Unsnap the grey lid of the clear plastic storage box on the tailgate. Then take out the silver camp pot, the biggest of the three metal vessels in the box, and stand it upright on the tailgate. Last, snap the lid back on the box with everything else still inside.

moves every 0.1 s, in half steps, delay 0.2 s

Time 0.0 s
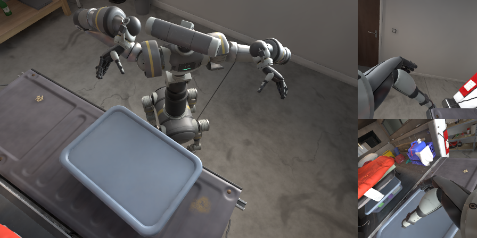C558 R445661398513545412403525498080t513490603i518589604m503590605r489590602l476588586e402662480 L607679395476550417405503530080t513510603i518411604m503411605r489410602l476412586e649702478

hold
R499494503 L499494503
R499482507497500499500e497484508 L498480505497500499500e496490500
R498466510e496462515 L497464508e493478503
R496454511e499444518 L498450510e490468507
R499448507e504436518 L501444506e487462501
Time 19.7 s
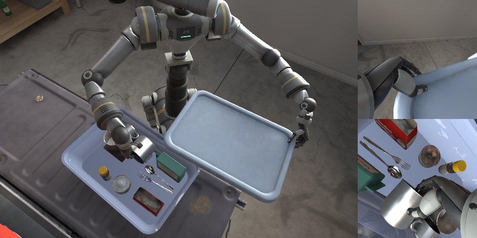C558 R462756363540574554456567440045t513511604i520569605m505569605r492534555l482533550e414697421 L657747371436563457425461554023t515481605i517443606m500448605r490454602l477452591e633702474

Rt500505500i500495500m500495500
Rt500505500
Rt500505500i500495500m500495500 Lt499455477i500532486m501520488l501501500
Rt500504500i500495500m500495500
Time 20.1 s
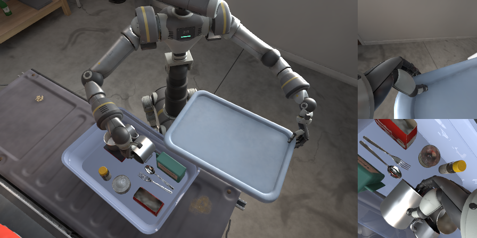C558 R462756363540574554456567440040t513513604i520566605m505566605r492534556l482533550e414697421 L657747372436563457425461554023t517481605i517442606m503447606r490455601l477453591e633702474

Rt500504500i500495500m500495500
Rt500504500i500495500m500495500 Lt498456477
Rt500504500i500495500m500495500
Rt500504500i500495500m500495500
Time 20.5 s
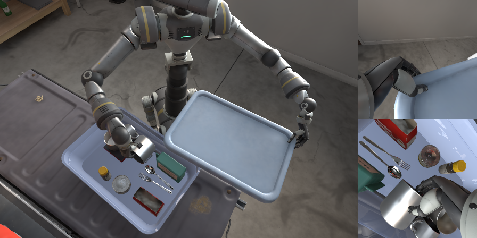C558 R462755363540574554456567440029t513518604i520560605m505560605r492534556l482533550e414697421 L657747372436563457425461553023t517481605i517442606m503447606r490454601l478454591e633702474

Rt500504500i500495500m500495500
Rt500504500i500495500m500495500 Lt497456477r501502500
Rt500504500i500495500m500495500
Rt500504500i500499500m500495500
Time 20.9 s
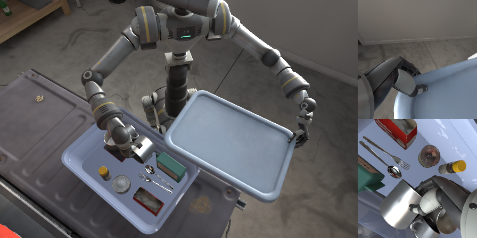C558 R462755363540574554456567440018t513523605i520554605m505554605r492534556l482533550e414697421 L657747371436563457425460553023t517481605i517442606m503447606r490454601l478454591e633702474

Rt500505500i500501500m500495500
Rt500505500m500495500
Rt500505500m500499500 Lt496456477
Rt500505500
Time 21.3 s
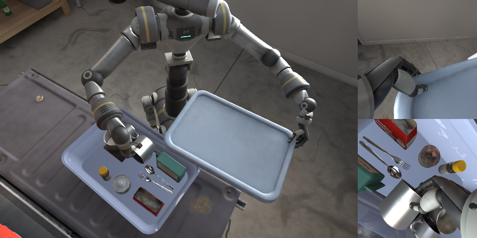C558 R462756363540574554456567441010t513528605i520552606m505548606r492534556l482533550e414697421 L657747371436563457425460553023t516481605i517442606m503447606r490454602l478454591e633702474

Rt500508497i499495498m499494497
Rt502523489i498487495m499485492r500500498l500500499
Rt505534478i497480491m498478486l500500498
Rt506535476i497481491m497477485r500500497
